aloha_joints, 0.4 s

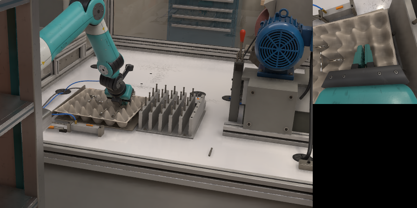R joints 20 57 101 -13 -24 163, 810 -250 49, 74 -4 -67, -6 -100 0, 5. Torso joints 744. Camera -1019 -806 756, 91 21 -35, 24 -97 5
[0.349, 0.987, 1.768, -0.233, -0.418, 2.852, 0.06, 0.744]

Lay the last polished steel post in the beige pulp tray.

[0.349, 0.993, 1.764, -0.234, -0.421, 2.852, 0.22, 0.744]
